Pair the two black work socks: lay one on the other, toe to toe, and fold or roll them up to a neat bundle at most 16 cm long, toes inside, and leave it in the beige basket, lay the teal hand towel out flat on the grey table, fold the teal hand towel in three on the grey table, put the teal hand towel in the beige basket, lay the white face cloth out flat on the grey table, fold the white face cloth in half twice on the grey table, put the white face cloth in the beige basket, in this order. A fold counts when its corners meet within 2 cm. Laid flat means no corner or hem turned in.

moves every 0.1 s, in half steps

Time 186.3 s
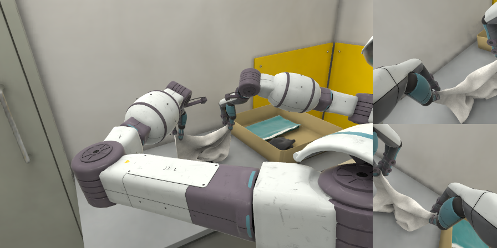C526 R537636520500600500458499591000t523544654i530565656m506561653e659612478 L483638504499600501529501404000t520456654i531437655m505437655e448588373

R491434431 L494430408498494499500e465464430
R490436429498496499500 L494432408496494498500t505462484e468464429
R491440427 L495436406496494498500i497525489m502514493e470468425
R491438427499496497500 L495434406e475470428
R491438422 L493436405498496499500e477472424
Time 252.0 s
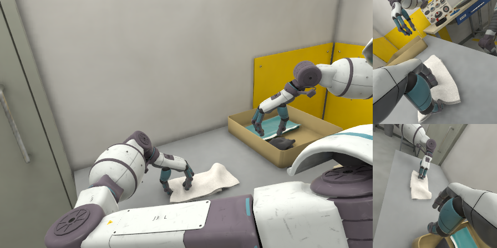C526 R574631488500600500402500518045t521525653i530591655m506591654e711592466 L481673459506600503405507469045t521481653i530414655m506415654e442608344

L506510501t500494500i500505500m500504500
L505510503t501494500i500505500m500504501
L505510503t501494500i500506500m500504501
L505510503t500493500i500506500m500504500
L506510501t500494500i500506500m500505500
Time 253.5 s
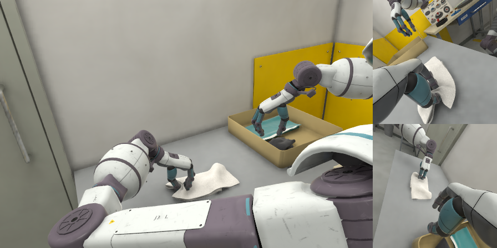C526 R574631488500600500402500518045t521525653i530591655m506591654e711592466 L485673460507600503405508469008t521462654i530433654m505434654e442609345

L498498499497500501500t503472491i499518494m501507496
L498484499t504464486i499523490m501511495
L498472499e496482500
R500500500 L500466500t504467486i499522490m501511495e496480500
L500474500t505467486i501523490
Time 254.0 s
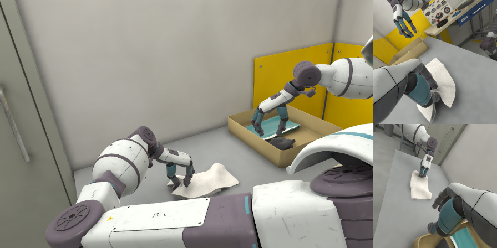C526 R574631488500600500402500518045t521525653i530591655m506591654e711592466 L485669460507600502405507469002t520458653i528435654m506435654e442606345

Lt505466486m501511495
hold
Li500523489m500512494
Lt505465486i500524489
hold
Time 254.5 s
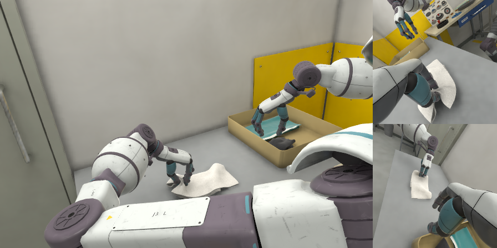C526 R574631488500600500402500518045t521525653i530591655m506591654e711592466 L485667460507600502405507469002t520458653i528436655m505436654e442606345

Lm502511495
Lm502511495
L502496501
R504500502500502500500 L510478503499498502500t504464485
R509500504500504500500 L519454507500496504500i498524489
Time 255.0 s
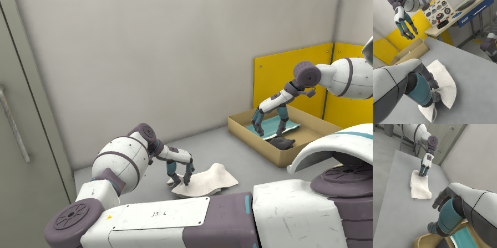C526 R574631488500600500402500518045t521525653i530591655m506591654e711592466 L486665461506600502405507469001t521458653i530436655m506436654e442606345

R515500505500508500500 L529430510499492506500
R517500506500508500500 L534418512496490507500m501512494e494462513
R516500508500508500500 L538410514497486505500t504463485e494456517
R515500510500508500500 L536408518497482505500
R516502508500508500500 L532408520498478504500
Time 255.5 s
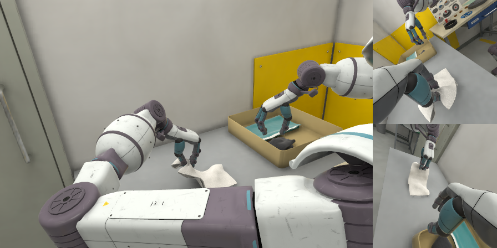C526 R577631490500600500403500524045t521525653i530591655m506591654e714592464 L493647463501600501408502461002t521459654i531437655m507437654e440597348

R513502504500508500500 L531406524499472502500
R513500506500508500500 L529404527500468500500e497456514
R511500505500506500500 L528402529500464500500
R511500505500506500500 L527404531500462500500
R511502505500506500500 L527408531501462498500
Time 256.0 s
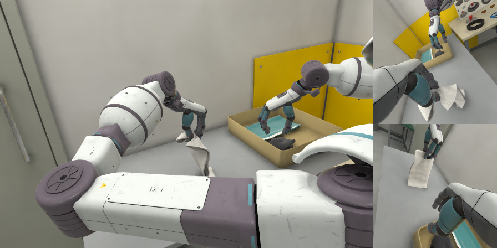C526 R581631491500600500405500531045t521525653i530591655m506591654e717591462 L501621471500600499424499435001t520459653i531438655m507436655e440586353

R511500505500506500500 L522418537501462498500
R507500504500504500500 L515432543500460500500e506456528
R504500502 L507452550500460500500
R504500502501502498500 L499470557502460501500
L492488563502460501500
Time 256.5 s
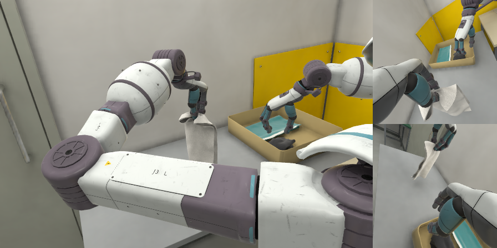C526 R583631492500600500406500534045t521525653i530591655m506591654e718591462 L504606482500600499451500413001t518459653i531438654m507436655e442577361

L490496566502460501500
L487502567502460501500
L487502567502462501500e519484543
L487500567502460501500
L487500567501460503500
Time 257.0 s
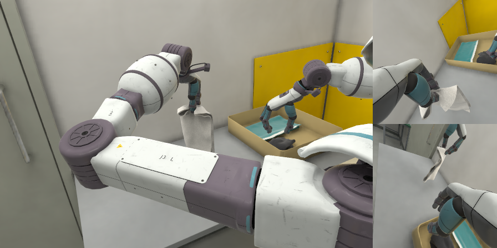C526 R583631492500600500406500535045t521525653i530591655m506591654e718591462 L501605498501600500479500402001t517459653i531439654m507436655e447573373

L487502567501460503500
L487502567502460501500
L487502567502460501500e534484554
L487502567501460503500e537482556
L487500567501460503500e541482558
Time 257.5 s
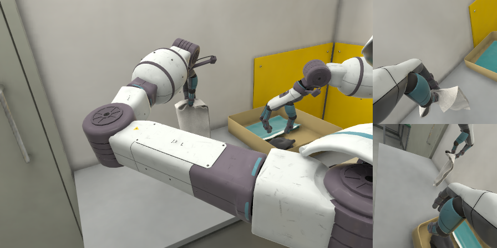C526 R583631492500600500406500535045t521525653i530591655m506591654e718590462 L498604517501600500518500402001t516458653i531440654m507435655e456570386

L488506565499462502500
L490502557499468502500
L492504543501474503500
L494502522
L496502507501494503500
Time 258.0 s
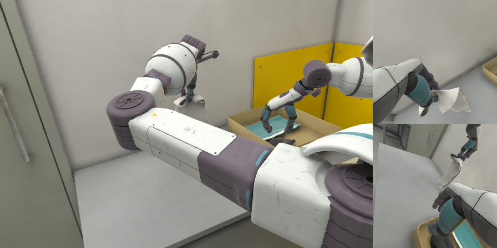C526 R583631492500600500406500535045t521525653i530591655m506591654e718591462 L496605529501600500541500409000t515458653i531440654m507435655e465568398

hold
hold
hold
hold
hold
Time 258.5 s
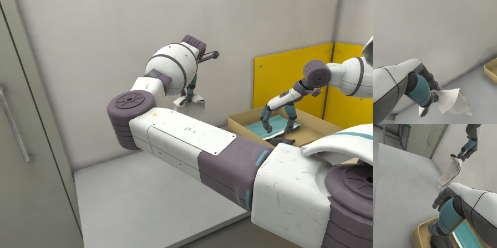C526 R583631492500600500406500535045t521525653i530591655m506591654e718591462 L496605529500600500542500409000t515458653i531440654m507435655e465568398

hold
hold
hold
hold
hold
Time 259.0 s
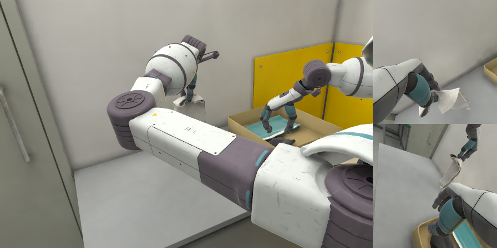C526 R583631492500600500406500535045t521525653i530591655m506591654e718591462 L496605529500600500542500409000t515458653i531440654m507435655e465568398

hold
hold
hold
hold
hold
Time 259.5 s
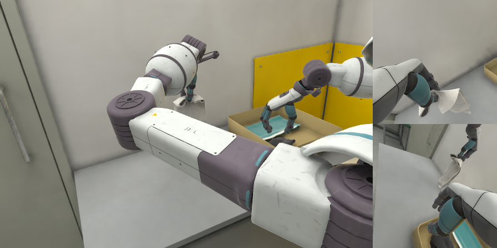C526 R583631492500600500406500535045t521525653i530591655m506591654e718591462 L496605529500600500542500409000t515458653i531440654m507435655e465568398

hold
hold
hold
hold
hold
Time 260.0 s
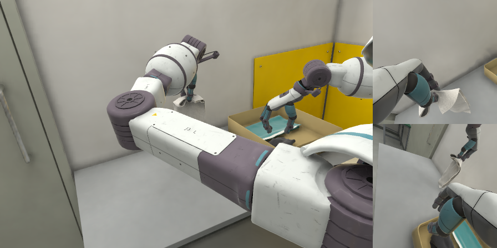C526 R583631492500600500406500535045t521525653i530591655m506591654e718591462 L496605529500600500542500409000t515458653i531440654m507435655e465568398

hold
hold
hold
hold
hold
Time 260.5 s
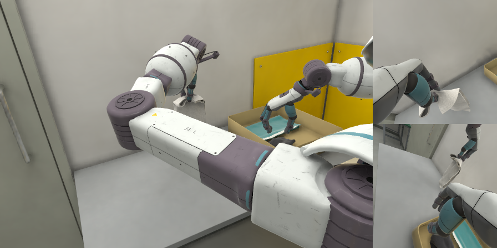C526 R583631492500600500406500535045t521525653i530591655m506591654e718591462 L496605529500600500542500409000t515458653i531440654m507435655e465568398

hold
hold
hold
hold
hold
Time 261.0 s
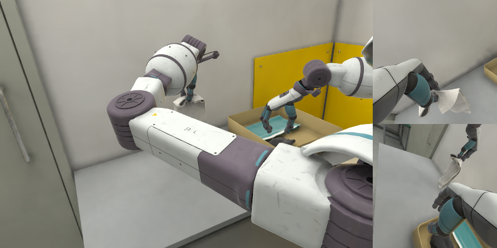C526 R583631492500600500406500535045t521525653i530591655m506591654e718591462 L496605529500600500542500409000t515458653i531440654m507435655e465568398

hold
hold
hold
hold
hold
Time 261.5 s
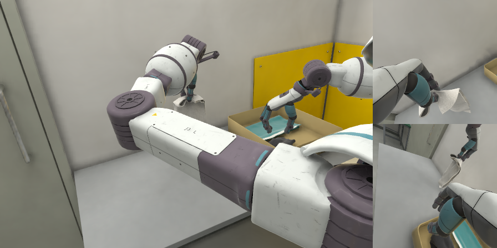C526 R583631492500600500406500535045t521525653i530591655m506591654e718591462 L496605529500600500542500409000t515458653i531440654m507435655e465568398

hold
hold
L505518489
L510538480
L512556470e481524480
L515558465e480522477
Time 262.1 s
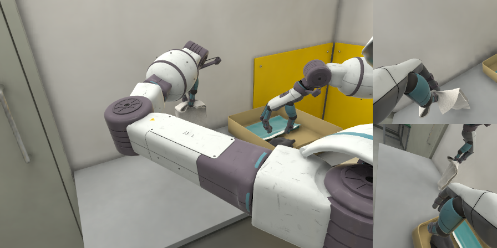C526 R583631492500600500406500535045t521525653i530591655m506591654e718591462 L497611526500600500542500409000t515458653i531440654m507435655e462571395

L520558459e479524474
L522556455e478526472
L524552451e478524472
L523550449
L523548449
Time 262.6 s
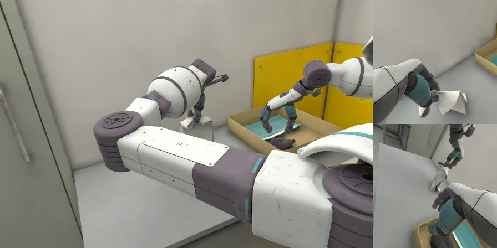C526 R583631492500600500406500535045t521525653i530591655m506591654e718591462 L503625514500600501542501409000t515458653i531440654m507435655e457578388

L522548451
L525550450
L525550450e485518475
L525550450
L523548449
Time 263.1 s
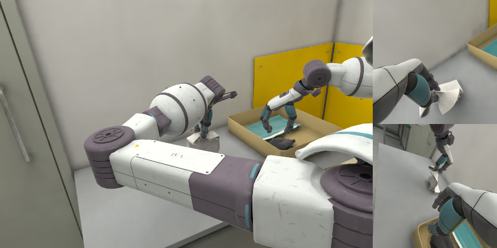C526 R583631492500600500406500535045t521525653i530591655m506591654e718590461 L509638501500600501542501409000t515458653i531440654m507435655e452583381

L523548449
L526548448
L526548448e492520480
L526548448e492516480
L524544447
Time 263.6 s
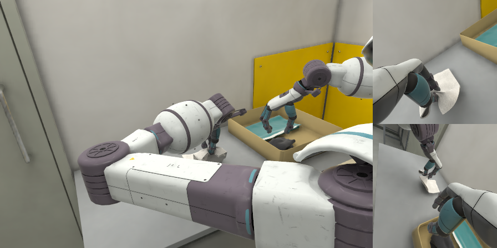C526 R583631492500600500406500535045t521525653i530591655m506591654e718591462 L515650488500600501542501409000t515458653i531440654m507435655e450589375

L525544445
L526544446
L527542444e495520482
L525540443e494516481
L525536443
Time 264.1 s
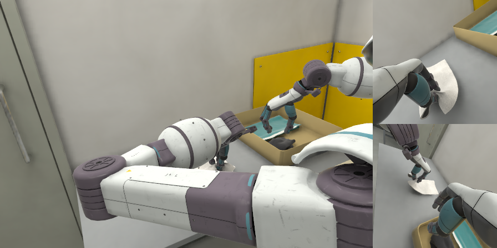C526 R583631492500600500406500535045t521525653i530591655m506591654e718591462 L521660473500600501542501409000t515458653i531440654m507435655e448595369

L526534448
L522528455
L513518473
L505506489
hold
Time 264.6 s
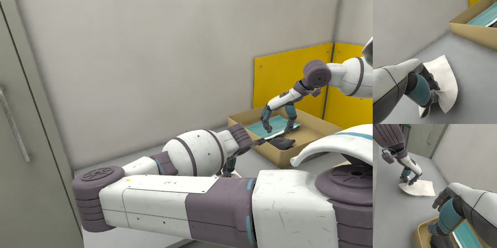C526 R583631492500600500406500535045t521525653i530591655m506591654e718591462 L526666464500600501542500409000t515458653i531440654m507435655e447599366

hold
hold
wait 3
L495480511
L489458523e499472511
L482434536e501460516
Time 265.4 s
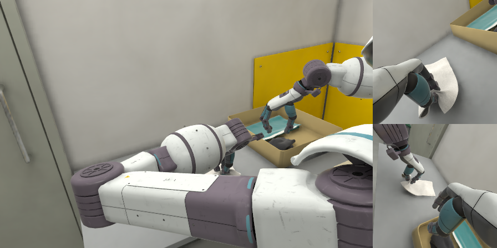C526 R583631492500600500406500535045t521525653i530591655m506591654e718591462 L524661467500600500542500409000t515458653i531440654m507435655e447597367

R500500500 L480422546e500454518
L477414551e505454522
L474416554e505456522
L475420557e506460523
L473424560e511462528
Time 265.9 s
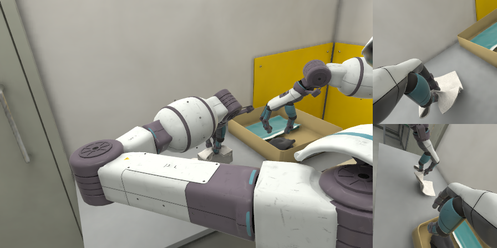C526 R583631492500600500406500535045t521525653i530591655m506591654e718591462 L518640481500600500542500409000t515458653i531440654m507435655e448586372

L471424564e513466529
L468428565e513466529
L470430566e515466529
L467432566e516466530
L468434571e522468537
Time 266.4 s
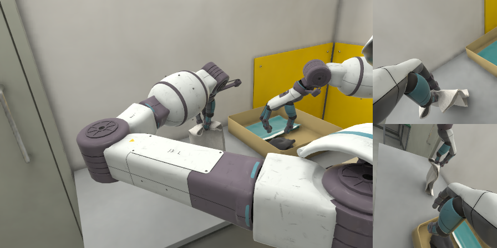C526 R583631492500600500406500535045t521525653i530591655m506591654e718590462 L510622498500600500542500409000t515458653i531440654m507435655e451577380

L464444574e524474538
L463452580e525478539
L461460584e530482544
L464474583e532490544
L467480582e536492549
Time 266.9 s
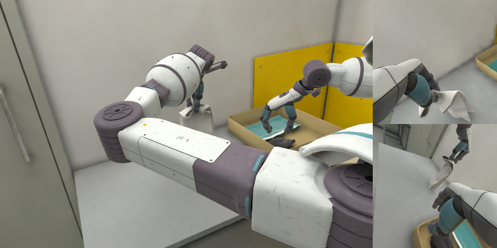C526 R583631492500600500406500535045t521525653i530591655m506591654e718591462 L501612518500600499542499409001t515458653i531440654m507435655e458572390

L471492577e537496547
L477496574e539496548
L480502568e537498543
L481504566
L484504561
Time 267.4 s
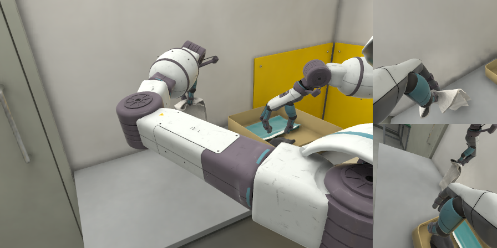C526 R583631492500600500406500535045t521525653i530591655m506591654e718591462 L495611536500600499542499409001t515458653i531440654m507435655e469571402

L486504551
L491504531
hold
hold
hold
